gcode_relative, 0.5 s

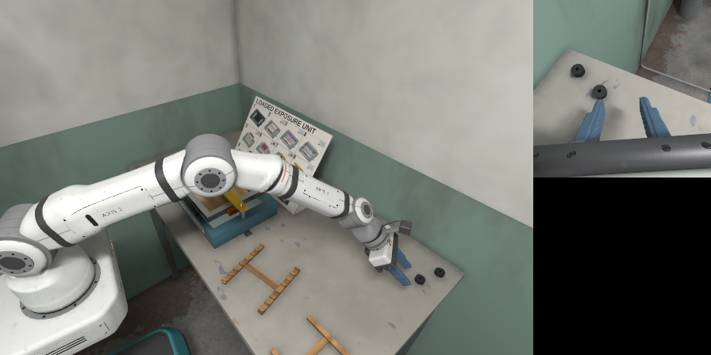R 807 -381 70, 42 -57 -71, -80 -60 0, 44. Base. Camera 270 -589 735, 40 68 -61, 86 -52 -1

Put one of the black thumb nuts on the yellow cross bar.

G91 G1 X0.2 Y-0.3 Z0.0 A0.0 B-0.2 C0.0 S44.4
M100 (base) 66.0 0.0 0.0
